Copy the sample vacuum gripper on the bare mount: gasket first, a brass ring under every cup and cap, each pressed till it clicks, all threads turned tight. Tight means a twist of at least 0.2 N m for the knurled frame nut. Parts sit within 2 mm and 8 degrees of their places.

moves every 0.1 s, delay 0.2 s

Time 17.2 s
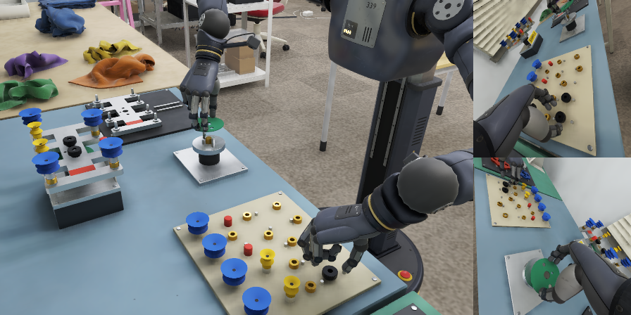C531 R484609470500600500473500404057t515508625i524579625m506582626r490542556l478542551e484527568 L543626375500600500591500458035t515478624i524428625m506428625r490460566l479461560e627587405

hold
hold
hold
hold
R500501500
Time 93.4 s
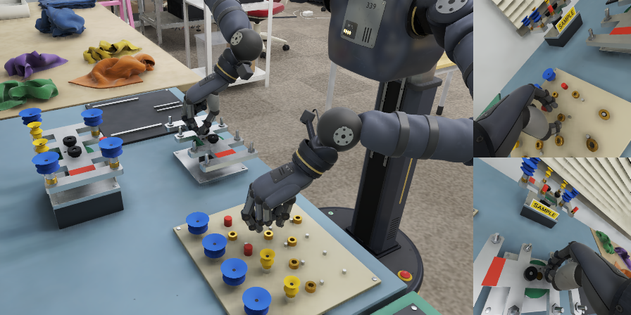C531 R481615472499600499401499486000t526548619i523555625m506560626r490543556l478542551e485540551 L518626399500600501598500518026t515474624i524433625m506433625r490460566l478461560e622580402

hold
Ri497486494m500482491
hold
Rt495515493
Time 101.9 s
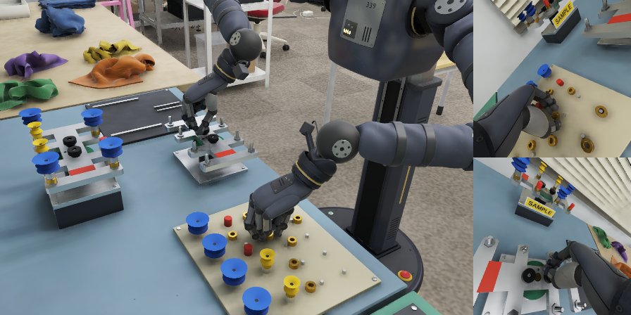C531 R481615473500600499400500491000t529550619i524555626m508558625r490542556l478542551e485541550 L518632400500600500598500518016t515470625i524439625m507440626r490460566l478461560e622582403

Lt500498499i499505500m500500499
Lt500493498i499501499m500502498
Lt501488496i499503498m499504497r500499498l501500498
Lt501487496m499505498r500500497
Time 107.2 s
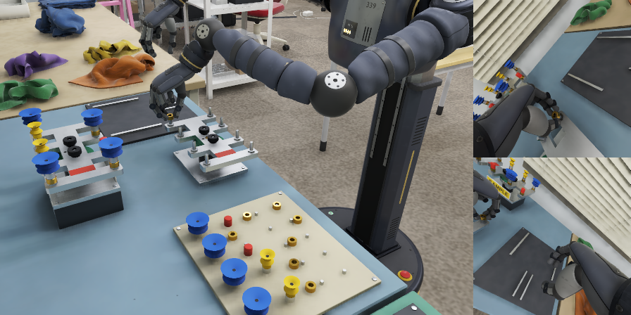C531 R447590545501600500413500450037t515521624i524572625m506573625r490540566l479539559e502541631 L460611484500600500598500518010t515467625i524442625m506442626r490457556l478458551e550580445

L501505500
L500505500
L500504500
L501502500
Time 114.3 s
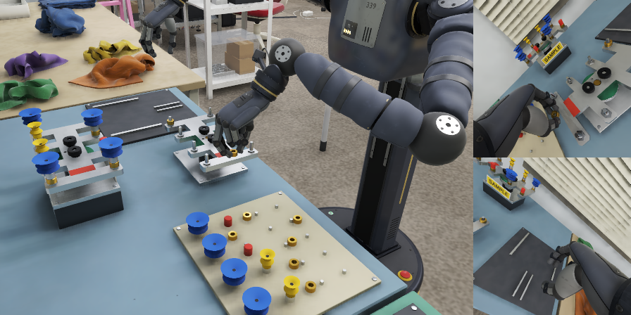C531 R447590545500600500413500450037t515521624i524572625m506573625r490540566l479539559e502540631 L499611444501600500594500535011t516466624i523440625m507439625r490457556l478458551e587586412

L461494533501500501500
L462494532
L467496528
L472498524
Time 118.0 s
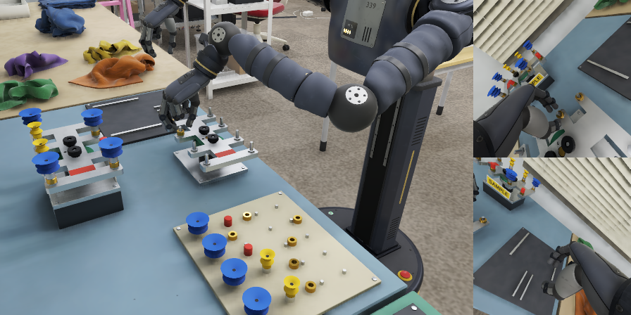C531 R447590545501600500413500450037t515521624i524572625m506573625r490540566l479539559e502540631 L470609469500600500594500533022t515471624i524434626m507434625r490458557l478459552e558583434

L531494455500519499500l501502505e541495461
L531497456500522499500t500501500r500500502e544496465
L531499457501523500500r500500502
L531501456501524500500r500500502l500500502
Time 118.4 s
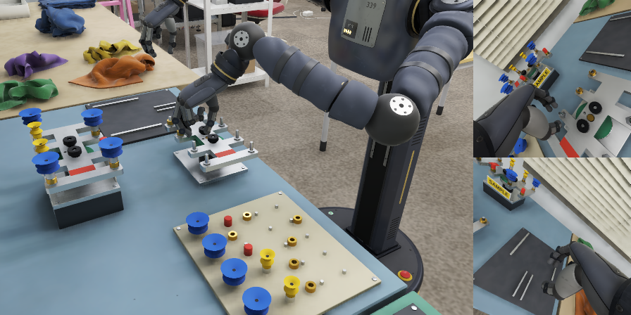C531 R447590544501600500413500450037t515521624i524572625m506573625r490540566l479539559e502540631 L482605451500600500600500510025t515473624i524433626m507433626r490460562l479461557e572582419

L531502455500525500500r500500502
L530505455500525500500r500500502
L530508457500525500500
L528516460500523499500r500500501
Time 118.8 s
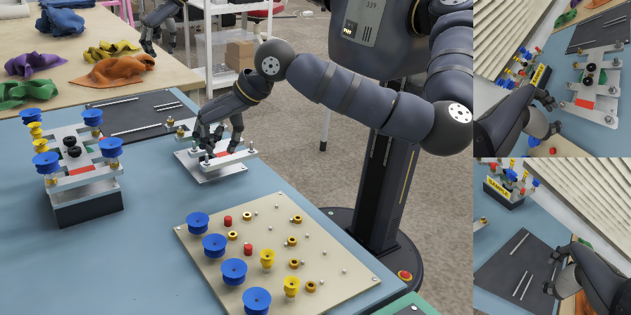C531 R447590545501600500413500450037t515521624i524572625m506573625r490540566l479539559e502540631 L495606431500600500596500474026t515474624i524433626m507433626r490460565l478461560e590580407

L525525465500521499500
L516531477500517500500
L508534489500513500500
L503529497500508500500
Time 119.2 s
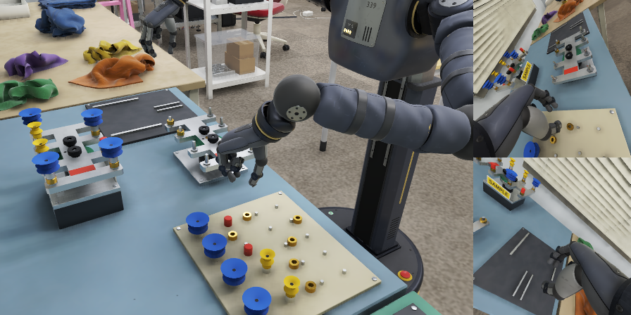C531 R447590545501600500413500450037t515521624i524572625m506573625r490540566l479539559e502540631 L507614415500600500583500444026t515474624i524433626m507433626r490460566l478461560e601580404

L501521499
L500511500499501500500
L500503500
hold
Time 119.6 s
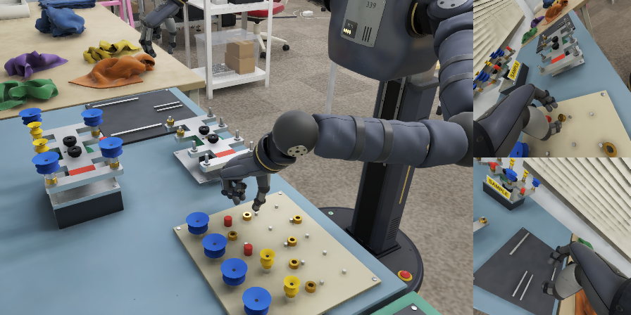C531 R447590545501600500413500450037t515521624i524572625m506573625r490540566l479539559e502540631 L508625413500600500577500436026t515474624i524433626m507433626r490460566l478461560e602584406

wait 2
L500508500
L501516500
L501518500
L500514500
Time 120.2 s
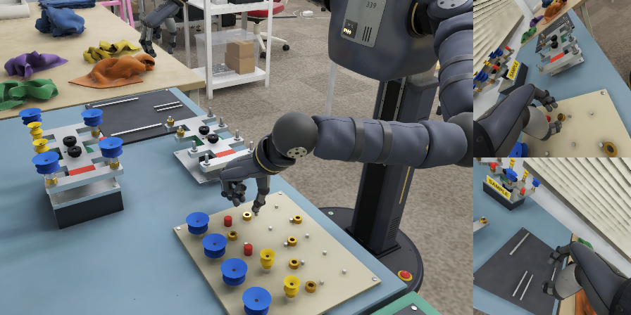C531 R447590545501600500413500450037t515521624i524572625m506573625r490540566l479539559e502540631 L508626413500600500577500436026t515474624i524433626m507433626r490460566l478461560e602585406

L500508500
hold
hold
hold
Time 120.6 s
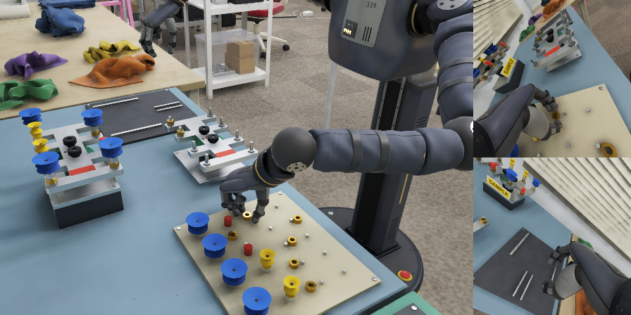C531 R447590545501600500413500450037t515521624i524572625m506573625r490540566l479539559e502540631 L508632413500600500577500436026t515474624i524433626m507433625r490460566l478461560e602587407

Lt500496500i500506500m500505500
hold
L501502500t500496500i500507499m500506499
Lt500496500i500507499m500506499
Li500506500m500505500
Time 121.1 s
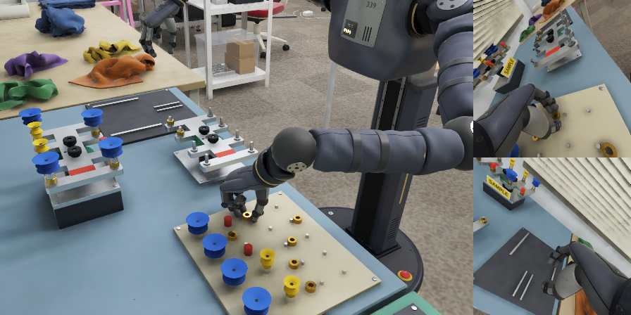C531 R447590545501600500413500450037t515521624i524572625m506573625r490540566l479539559e502540631 L508632413500600500577500436018t515470624i524437626m507437625r490460566l478461560e602587407

Lt500496500i500505500m500504500
Lt500499500i499501500m499500500
Lt500494498i499502499m499501499r500500499l500500499
Lt501491497i499503498m500503498r500500497l501500497
hold
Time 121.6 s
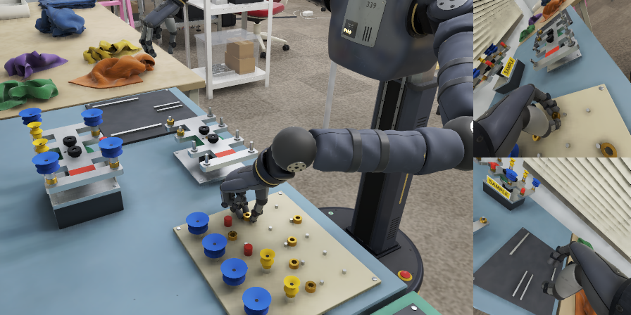C531 R447590545501600500413500450037t515521624i524572625m506573625r490540566l479539559e502540631 L508632413500600500577500436012t515469625i524443626m507442625r490460566l478461560e602587407

L501501499t501491498i499505499m500504499r500500497l501499497
L501499499i499506499r500500497l501500497
L501496500
L500493500r500500497l500500498
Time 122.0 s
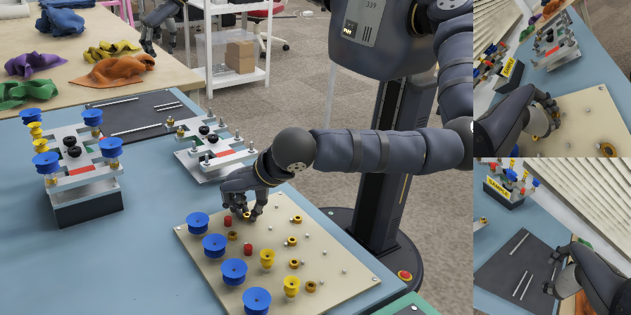C531 R447590545501600500413500450037t515521624i524572625m506573625r490540566l479539559e502540631 L508632413500600500577500436011t515467624i524442625m507442625r490460563l479461557e602587407

L499488500
L499481501m500504498r500499497l500500498
L495473506501496500500
L488467516501489500500l500499498e495488495
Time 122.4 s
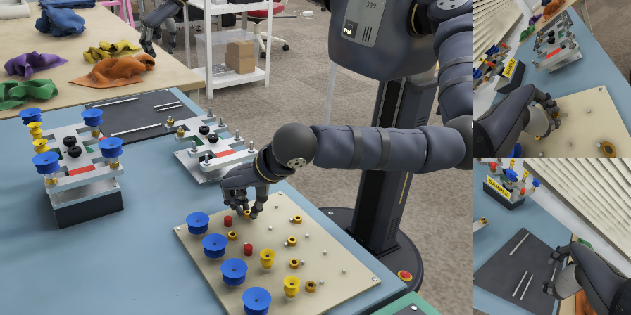C531 R447590545501600500413500450037t515521624i524572625m506573625r490540566l479539559e502540631 L508629413500600500577500436010t515467624i524442626m506442625r490460559l479460554e602586407

L480467527500483500500
L474471534500479500500r499499499
L469476539500476500500
L468480540500474500500r500499499l500499499
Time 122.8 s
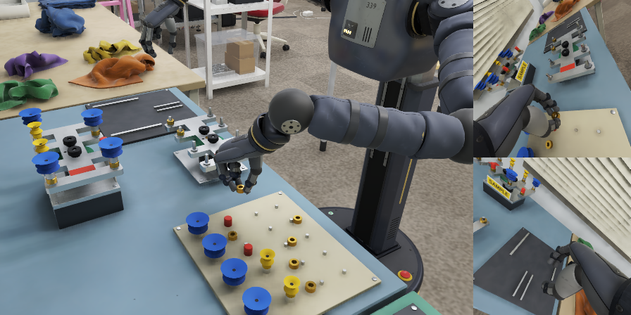C531 R447590545501600500413500450037t515521624i524572625m506573625r490540566l479539559e502540631 L503616420500600500585500448010t515468624i524443626m506442625r490459557l478460552e599582405

L469482541500475500500
L469484541500476500500
L470488539500478500500r500498499
L473494535500483500500
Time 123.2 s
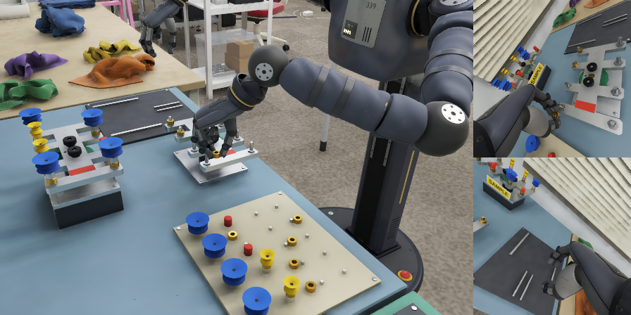C531 R447590545501600500413500450037t515521624i524572625m506573625r490540566l479539559e502540631 L490607437500600500598500482010t515468624i524443626m506442625r490458556l478459551e586581409

L481502525500489500500
L490511513500494500500
L497512504
L500507500
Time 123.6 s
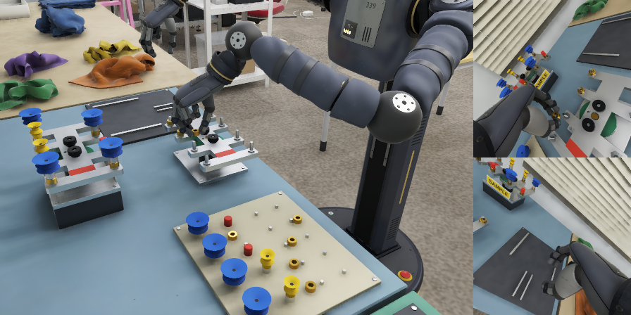C531 R447590545501600500413500450037t515521624i524572625m506573625r490540566l479539559e502540631 L478604452501600500600499507010t515468624i524443626m506442625r490457555l478458551e571580419

hold
hold
hold
hold
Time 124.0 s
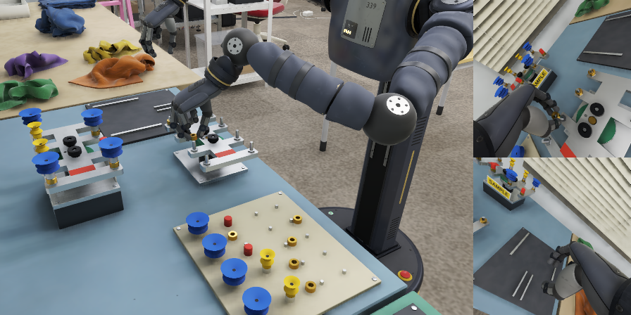C531 R447590545501600500413500450037t515521624i524572625m506573625r490540566l479539559e502540631 L478608453501600500600499509010t515468624i524443626m506442625r490457555l478458551e571582420

hold
L501500501
L501502501
L501504501
L500505500
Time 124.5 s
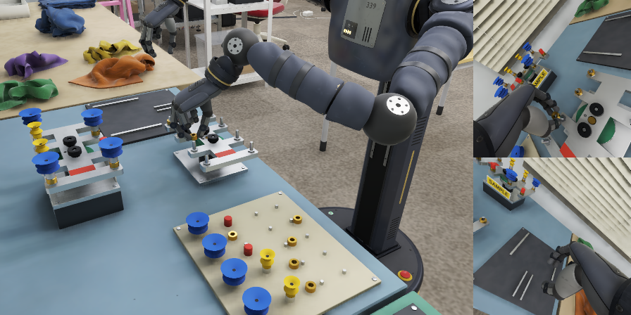C531 R447590545501600500413500450037t515521624i524572625m506573625r490540566l479539559e502540631 L478608453501600500600499509010t515468624i524443626m506442625r490457555l478458551e571582420

L500505500
L500505500
L500505500
L500505500
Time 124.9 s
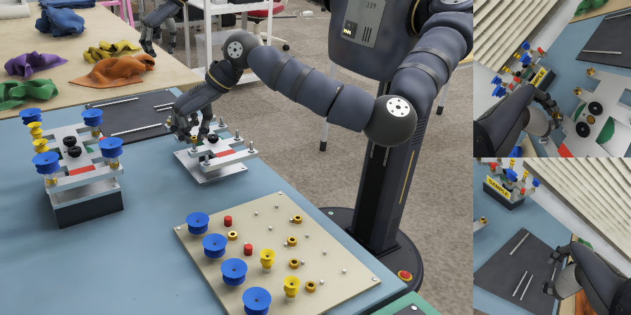C531 R447590545501600500413500450037t515521624i524572625m506573625r490540566l479539559e502540631 L478610453501600500600499509010t515468624i524443626m506442625r490457555l478458551e571583420

L501505500
L501505500
L500506500
L500506500
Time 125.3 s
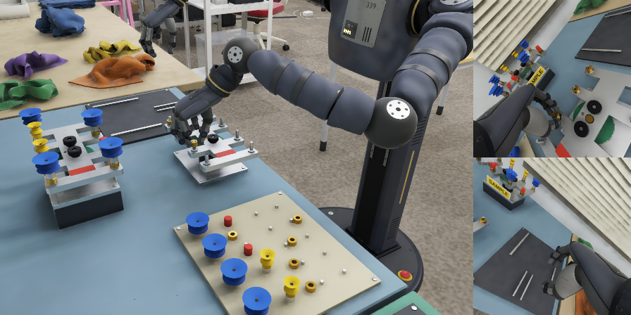C531 R447590545501600500413500450037t515521624i524572625m506573625r490540566l479539559e502540631 L478612453501600500600499509010t515468624i524443626m506442625r490457555l478458551e572584420

L500504500
hold
hold
hold
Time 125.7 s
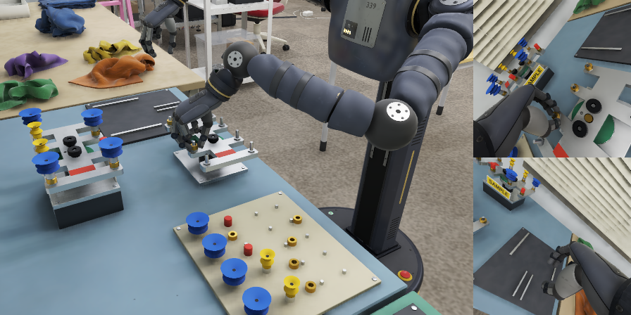C531 R447590545501600500413500450037t515521624i524572625m506573625r490540566l479539559e502540631 L478614453501600500600499509010t515468624i524443626m506442625r490457555l478458551e572585420

Lt500496499i499503499m500502499
L500499500t500501500i500501500m500501500
Lt500501500i500498500m500498500
L500497500t500502500i500497500m500497500
L501489500t500503500i500496500m500496500
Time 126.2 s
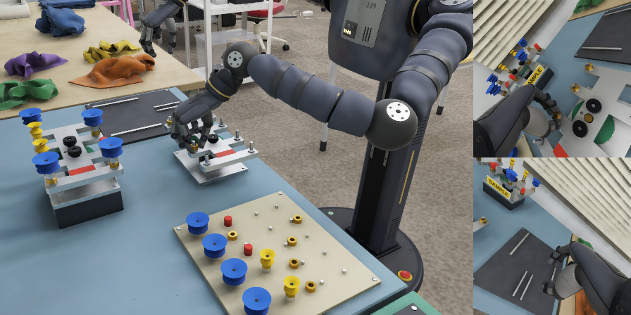C531 R447590545501600500413500450037t515521624i524572625m506573625r490540566l479539559e502540631 L478614453501600500600499509012t515469625i524442626m507442625r490457555l478458551e572585420

L502481498500499500500t500506500i500491500m500493500r500501502l500501501
L509477487500496500500t500503500m500494500r500504504l501503503e506488489
L518479474500492500500r500501505l501502505
L525487464500486500500i500499500r500501503
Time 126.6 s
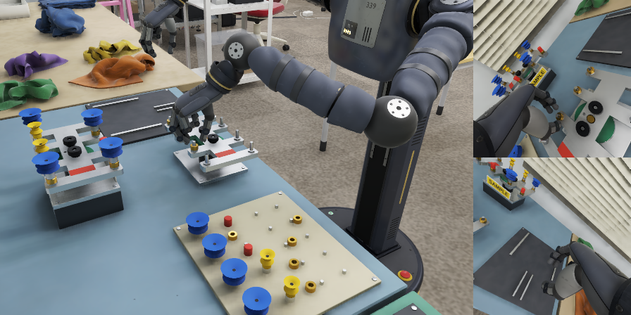C531 R447590545501600500413500450037t515521624i524572625m506573625r490540566l479539559e502540631 L478609452501600501599499510023t515474625i524435626m507435625r490457557l478459551e572583420

L528496459500482500500r500500506l500500502
L529502457500478500500l500500502
L529504457500476500500r500500504
L528504458500475500500l500500502
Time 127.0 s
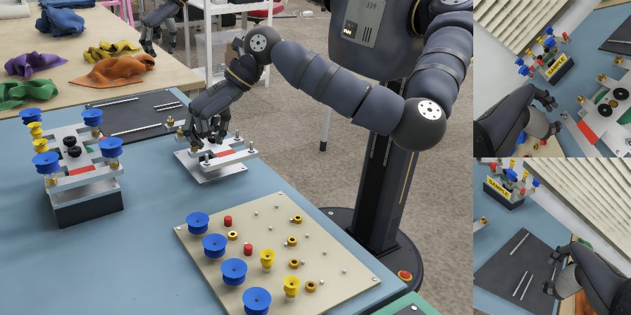C531 R447590545501600500413500450037t515521624i524572625m506573625r490540566l479539559e502540631 L489604436500600500595500532026t515474625i524432626m507433625r490460563l479461556e581581412

L528505459500474499500e523498490
L528506460500473499500l500500502
L527507460499473499500
L527508460499474500500
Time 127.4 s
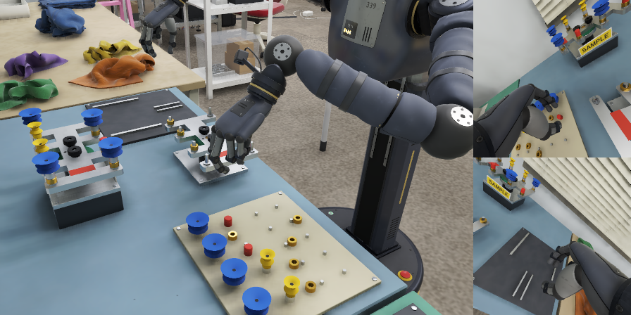C531 R447590545501600500413500450037t515521624i524572625m506573625r490540566l479539559e502540631 L501606418500600501575500566026t515474625i524432626m507433625r490459566l478461558e592581407

L527509460500474500500
L527510461500473499500
L527511461500473499500
L527512459499474500500e512499497
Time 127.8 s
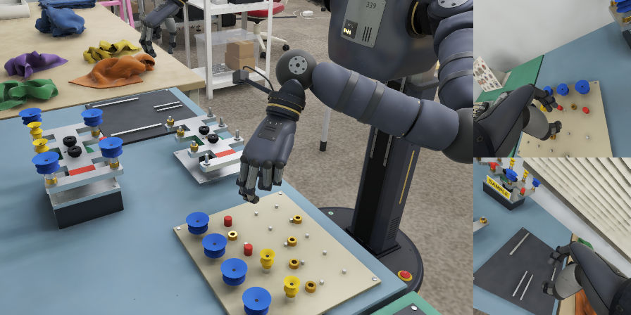C531 R447590545501600500413500450037t515521624i524572625m506573625r490540566l479539559e502540631 L513610400499600501544500590026t515474625i524432626m507433625r490459566l478461559e600582405

L528512459499475500500e512497496
L528512459500477499500
L526514461500480499500
L522516467500484500500
